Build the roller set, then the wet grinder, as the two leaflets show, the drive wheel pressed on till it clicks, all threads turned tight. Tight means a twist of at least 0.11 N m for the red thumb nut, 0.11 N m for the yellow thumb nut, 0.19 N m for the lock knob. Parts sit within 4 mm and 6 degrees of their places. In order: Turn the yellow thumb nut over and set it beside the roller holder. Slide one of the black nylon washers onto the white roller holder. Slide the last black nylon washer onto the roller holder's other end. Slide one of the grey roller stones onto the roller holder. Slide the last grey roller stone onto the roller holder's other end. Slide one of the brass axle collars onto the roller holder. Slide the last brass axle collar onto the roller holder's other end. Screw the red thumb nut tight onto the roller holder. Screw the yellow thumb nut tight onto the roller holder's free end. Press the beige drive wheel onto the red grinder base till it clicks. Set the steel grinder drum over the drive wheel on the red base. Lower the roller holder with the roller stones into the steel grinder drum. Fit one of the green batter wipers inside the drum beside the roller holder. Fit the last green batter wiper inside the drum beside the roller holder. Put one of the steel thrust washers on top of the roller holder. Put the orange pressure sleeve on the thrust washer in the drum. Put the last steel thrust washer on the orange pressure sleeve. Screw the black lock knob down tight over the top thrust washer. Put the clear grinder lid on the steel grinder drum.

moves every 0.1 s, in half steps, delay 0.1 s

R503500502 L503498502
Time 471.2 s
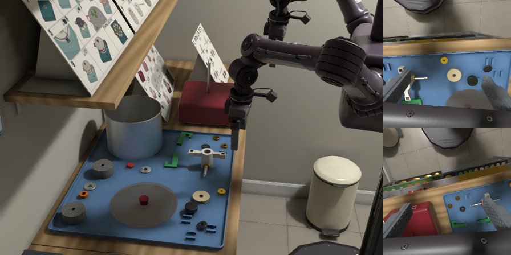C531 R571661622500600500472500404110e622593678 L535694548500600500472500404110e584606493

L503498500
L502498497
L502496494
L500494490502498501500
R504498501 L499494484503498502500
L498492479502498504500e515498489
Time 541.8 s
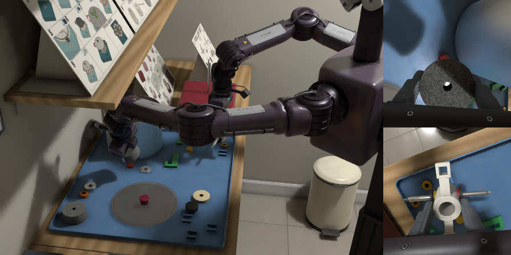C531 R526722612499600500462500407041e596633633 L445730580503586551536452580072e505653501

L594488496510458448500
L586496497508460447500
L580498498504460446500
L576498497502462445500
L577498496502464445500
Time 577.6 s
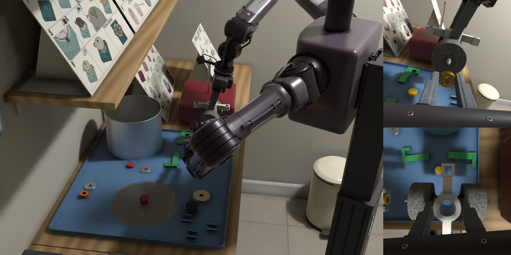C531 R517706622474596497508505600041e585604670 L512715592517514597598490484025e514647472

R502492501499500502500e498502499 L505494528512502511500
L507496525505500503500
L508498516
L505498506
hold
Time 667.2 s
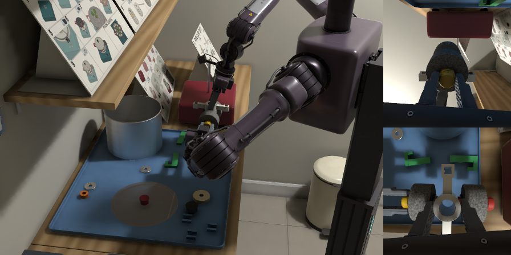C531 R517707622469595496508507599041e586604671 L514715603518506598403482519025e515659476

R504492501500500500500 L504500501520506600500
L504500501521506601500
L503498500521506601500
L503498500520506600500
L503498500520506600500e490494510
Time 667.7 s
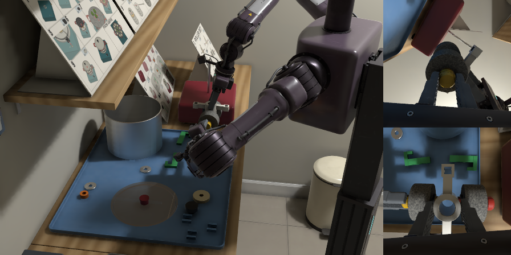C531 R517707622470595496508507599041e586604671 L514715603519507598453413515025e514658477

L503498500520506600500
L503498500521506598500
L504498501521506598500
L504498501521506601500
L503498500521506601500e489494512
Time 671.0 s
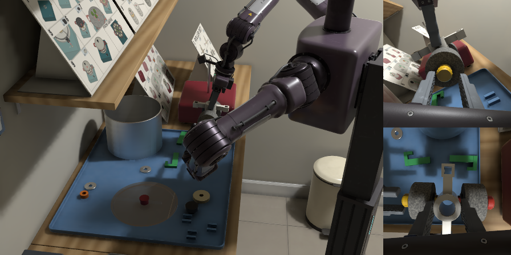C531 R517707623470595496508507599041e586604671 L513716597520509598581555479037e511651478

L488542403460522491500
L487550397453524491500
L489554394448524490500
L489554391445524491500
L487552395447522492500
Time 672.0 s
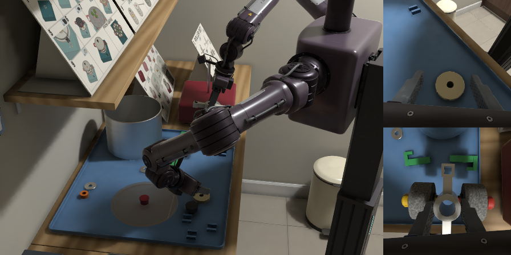C531 R517707622470595496508507599041e586604671 L506739547553565554570503428072e514639472

hold
hold
hold
L503504502
L507510505
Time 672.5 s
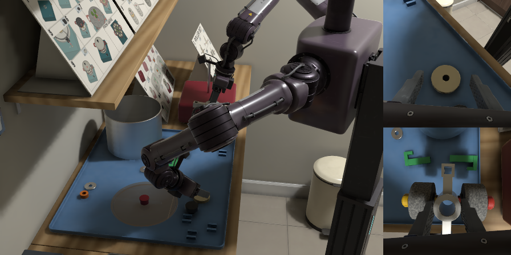C531 R517706622470595496508507599041e586604671 L506740545553567552569501428072e513638473

L511522508498502499500e484516518
L515530510
L515528510
L510522510
L508514506
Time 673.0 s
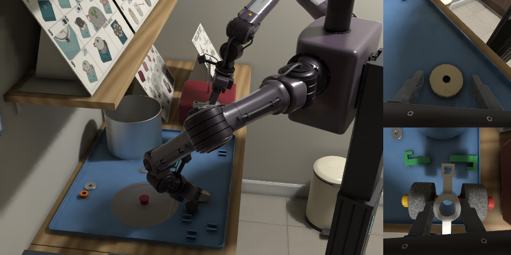C531 R517707622470595496508507599041e586604671 L508747547555567551568499427072e510641476

L506506502
hold
hold
L503498500499500502460
L503498500500500500460
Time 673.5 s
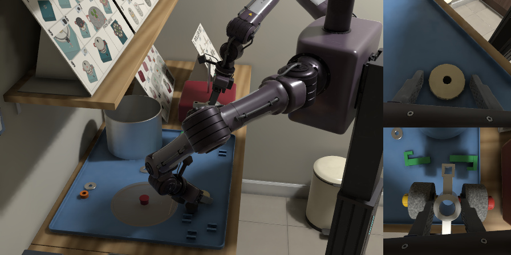C531 R517707622470595496508507599041e586604671 L509749548554567551569500427072e509642477

L503498500500500500460
hold
hold
L504498501500500500460
L504498501500500500490
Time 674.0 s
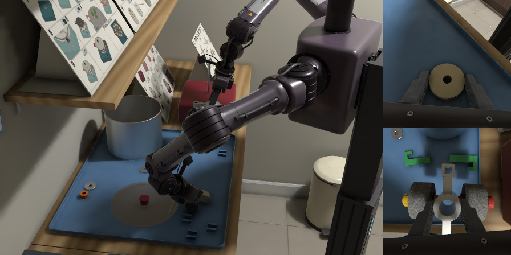C531 R517707622470595496508507599041e586604671 L509749548554567550569499427055e509642477

L503498500500500500490
L503498500500500500490
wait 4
R512486504 L503488502
R520480509 L505474506
R533470516 L507450522500496503500
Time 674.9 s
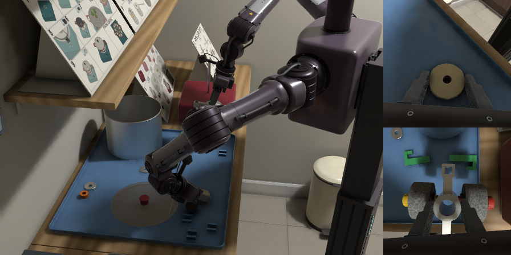C531 R518706623470595496508507599041e587604671 L509749548554567550569499427055e510641477

R545462522 L507434539499494502500
R557452531 L509432563499490502500
R565450536 L511440584499488502500
R564448538e583484525 L510446596499486502500
R562448537e583486518 L511450601500484500500
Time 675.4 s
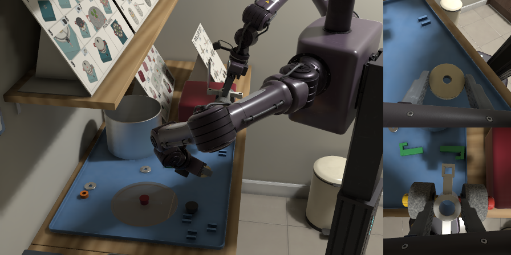C531 R531696631470595496508507599041e602600678 L510732564549569554574500433055e512638474

R557452531e578494514 L511452601500482500500
R550460526e569500510 L511452601499482502500
R534470517 L511450601499484502500
R522480511 L511450601502484501500
R509488504 L510452600502482501500
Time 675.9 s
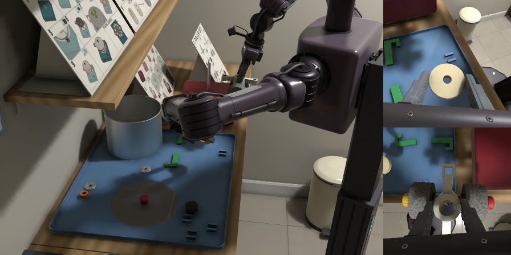C531 R544686638470595495508507599041e622598683 L512719593539570560584499446055e505637483

R504492501 L510454600500482500500
L510452600500484500500
R504492498 L510450600502484501500
L511450599502482501500
L512452600502482501500
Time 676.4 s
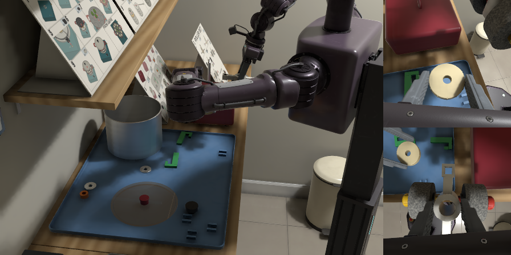C531 R544686639470595496508507599041e624599683 L514706622529570566592499460055e497636501

L511452599502484501500
L511450599503484500500
L508450599503482500500
L508450599503482500500
L511450599503484500500
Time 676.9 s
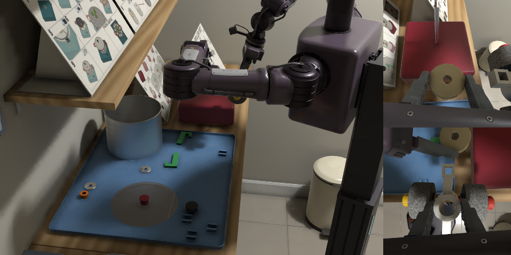C531 R544686639470595496508507599041e624599683 L516693650518569570597499476055e494633525

L512454594502484501500
L510466583502486501500
L509476570503488500500
L504486547503492500500
L501492526503494500500
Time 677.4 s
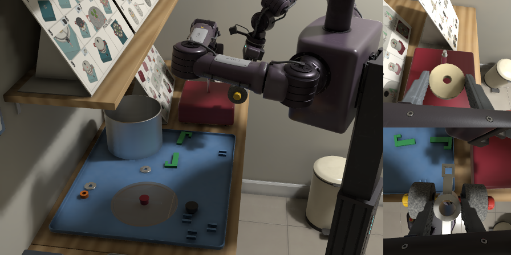C531 R544686639470595495508507599041e624599683 L518684675509568573599499488055e499630548

L501494508
hold
hold
hold
hold
hold
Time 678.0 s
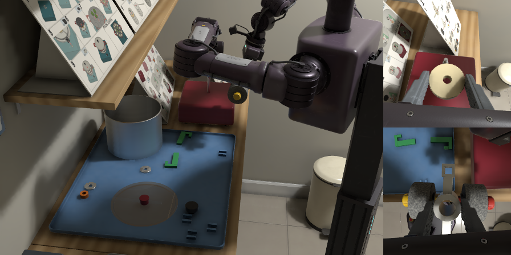C531 R544686639470595495508507599041e624599683 L517684677508567574600499490055e500630551

R501492496 L500498493
R500492493 L499498492
hold
hold
hold
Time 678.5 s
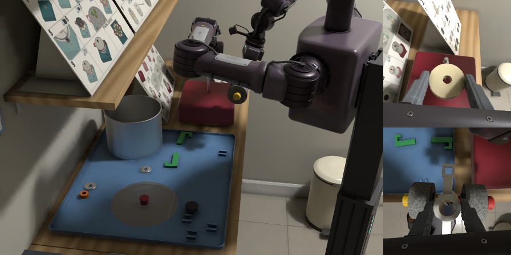C531 R544686639470595495508507599041e624599683 L517684677508567574600499490055e500630551

hold
L503498500
L503498507
L504500515
L504502525500500503500
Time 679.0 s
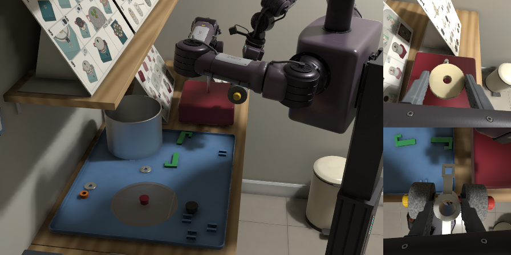C531 R544686639470595495508507599041e624599683 L517684678508567574600499490055e500630552

L504502532
L504502535
L504504530
L504502522
L504502512
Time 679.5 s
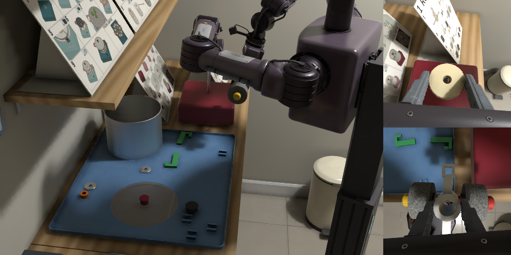C531 R544686639470595495508507599041e624599683 L518685688507567574600500490055e505631561

L502506504
L501510498
R501492496 L500514497
L501516496500500500500
L502518497
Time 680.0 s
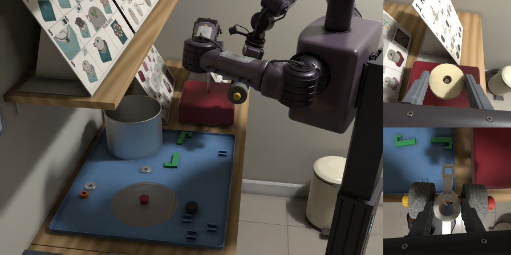C531 R544686639470595495508507599041e624599683 L518688690507567574600500490055e506632563

L502522497
L501532496
L501546496
L501556496
L501566496
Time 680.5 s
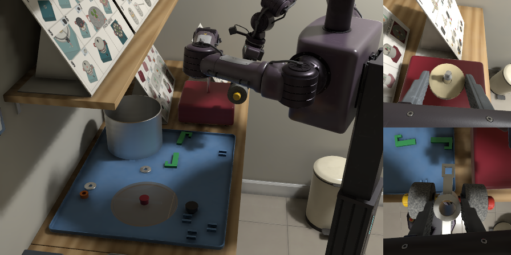C531 R544686639470595495508507599041e624599683 L518699690507567574600500490055e506637564

L501572496
L502572494
L501568496
L501558496
L501544496
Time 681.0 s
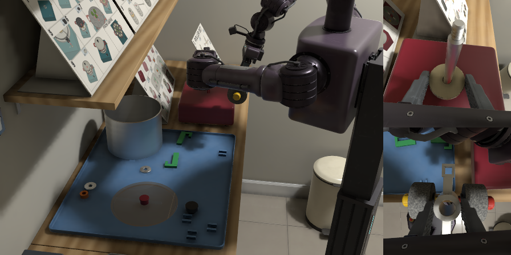C531 R544686639470595495508507599041e624599683 L518719690507567573600500490055e509647566

L501530496
L501518496
L501512496
L501508496499500502500
L501514496
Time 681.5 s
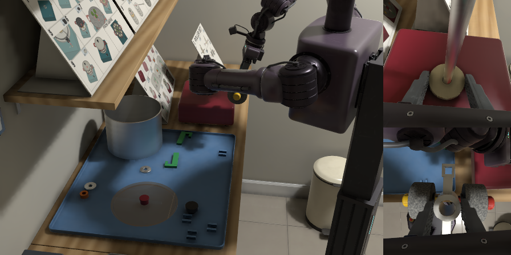C531 R544686639470595496508507599041e623598683 L518725690507567574599500490055e510652567

R501492498 L501522496494500501500
L499526494
L500530493
L500532493
L499532494
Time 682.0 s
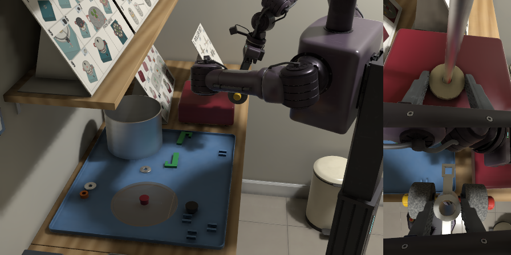C531 R544686638470595496508507599041e623599683 L518725690507566575599500490055e511653567

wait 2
L499530494
L499526494
L501520496
L501512496494498501500
L501504496
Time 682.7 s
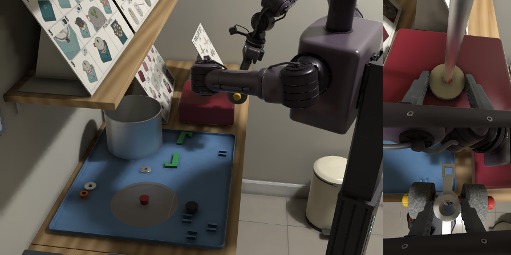C531 R544686638470595496508507599041e623599683 L518725690507566574599500490055e511653567

L501498496497500500500
L501494496
L501492496
hold
hold
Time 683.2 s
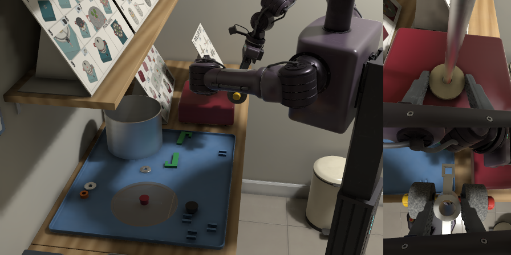C531 R544686639470595495508507599041e624599683 L518725690507568573599500490055e510652567

hold
hold
hold
L501494496503500500516
hold
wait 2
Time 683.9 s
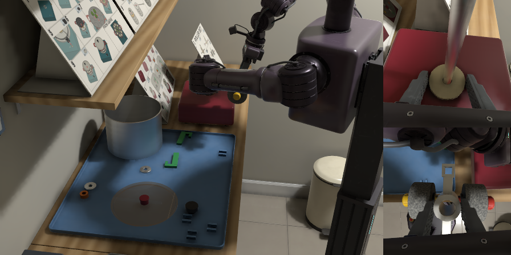C531 R544686639470595495508507599041e624598683 L518725690507567574599500490066e510652567

hold
hold
L501498496
L501492488e498490503
L499484480e490484493
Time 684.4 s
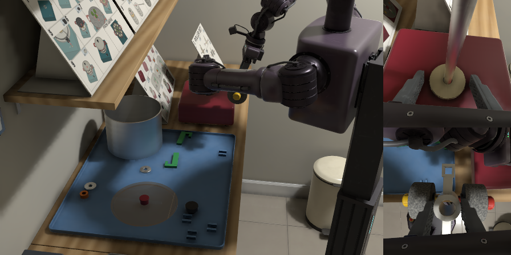C531 R544686639470595495508507599041e624598683 L518725690507567574599500490071e510652567

L497472463e477484474
L493462448
L486462434
L481466420
L475474411
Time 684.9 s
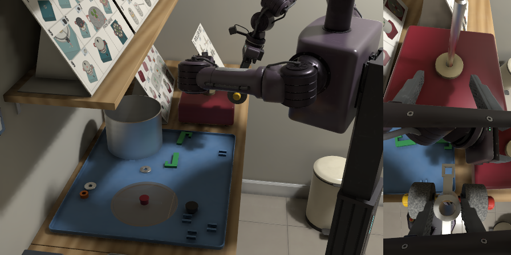C531 R544686639470595495508507599041e624598683 L515717677507567574599500490071e502646556

L470478408500500500500
L468482406
L468484406
L468484404
L468484404
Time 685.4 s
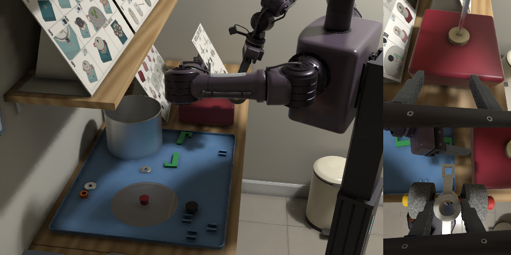C531 R544686639470595495508507599041e624599683 L507712652507567574600500490071e495641531

L467484405
L468484406e507482414
L468484406e511482415
L468482406e520484413
L470484405
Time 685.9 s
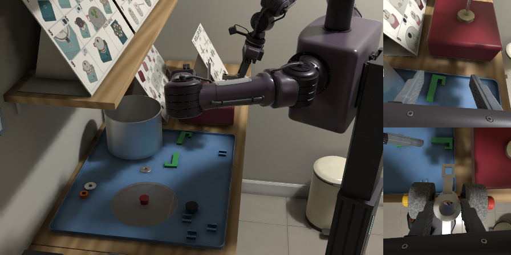C531 R544686639470595495508507599041e624598683 L499707628507567574600500490071e496636505

L469484409
L471486416
L477488429
L484490450
L492494470
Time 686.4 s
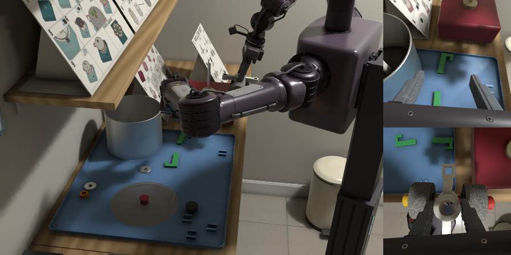C531 R544686638470595496508507599041e624599683 L490704603507567574600500490071e506635483

L498496486
hold
hold
hold
hold
hold
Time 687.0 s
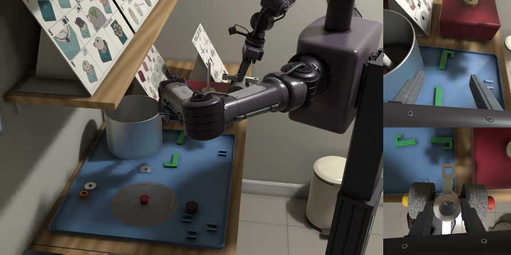C531 R544686639470595496508507599041e624599683 L489703600507567574600500490071e508635479

L503498500
L503498502
hold
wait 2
R504496498 L504504498
R504510498e500516500 L504516498e497514505
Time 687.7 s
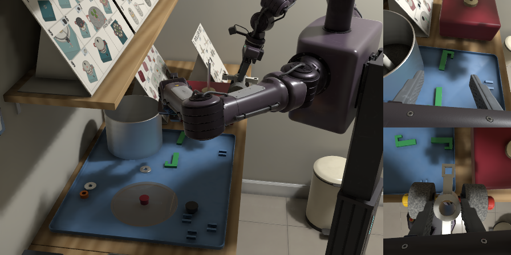C531 R544686639470595496508507599041e624599683 L489703601507567574600500490071e507635480

R503526500e500532500 L501530498e497530505
R503538500e498540499 L501542498e495540507
R503542500e497542500 L503548500e495542507
R504538498e499542502 L503542500e495542507
R504530498e500540500 L503536500e497540505
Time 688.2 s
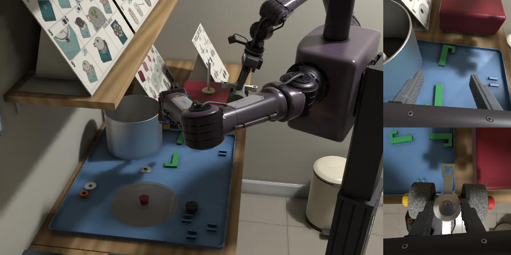C531 R544696639470595496508507599041e623607683 L489713601507567574600500490071e507643480

R504526498e503538500 L504534498e498538503
R504520498e504536498 L504526498e499536502
R503506500e502524497 L504512498e499524502
Re501508498
hold
